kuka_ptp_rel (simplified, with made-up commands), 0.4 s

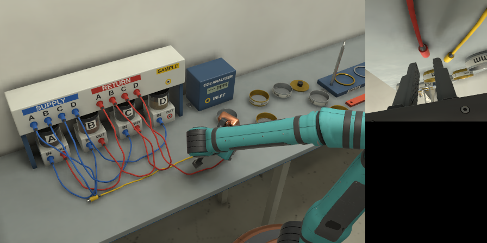R joints -46 -18 137 -44 84 124, 390 114 43, 32 -66 -68, 90 43 0, 21. Camera -466 633 1056, 69 -27 -67, -36 -93 1

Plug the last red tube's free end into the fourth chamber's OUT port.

PTP_REL {A1 0.24, A2 1.52, A3 2.30, A4 -2.56, A5 -1.03, A6 3.11}
